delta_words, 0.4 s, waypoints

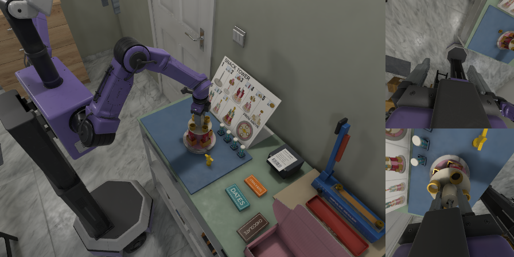R 29 880 806, 0 100 0, -44 0 -90, 37. L -371 513 1158, 0 100 0, 67 0 -74, 94. Base. Camera 1056, 0 76 65, 100 0 0

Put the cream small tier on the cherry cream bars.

R down 1 tipaway 0 open 25 L right 0 B500500500
